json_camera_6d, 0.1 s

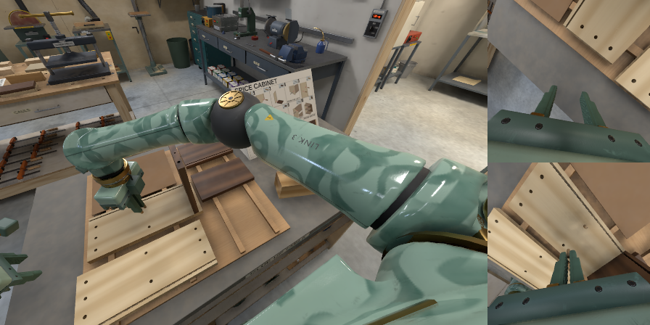R -289 119 510, 0 71 71, 3 -70 71, 6. L -504 242 431, -17 42 89, 78 61 -14, 45. Base. Head -30 45. Camera 1429, 0 -71 -71
{"right": {"position": [-0.289, 0.119, 0.510], "rotation": [-1.000, -0.018, 0.025, 0.031, -0.705, 0.709], "gripper": 0.006}, "left": {"position": [-0.504, 0.242, 0.431], "rotation": [0.602, -0.672, 0.431, 0.780, 0.610, -0.138], "gripper": 0.045}, "base": [0.000, 0.000, 0.000], "head": [-0.525, 0.786]}

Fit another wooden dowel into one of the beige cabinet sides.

{"right": {"position": [-0.283, 0.148, 0.526], "rotation": [-1.000, -0.019, 0.023, 0.030, -0.705, 0.709], "gripper": 0.000}, "left": {"position": [-0.504, 0.243, 0.432], "rotation": [0.602, -0.672, 0.431, 0.780, 0.610, -0.138], "gripper": 0.045}, "base": [0.000, 0.000, 0.000], "head": [-0.522, 0.785]}
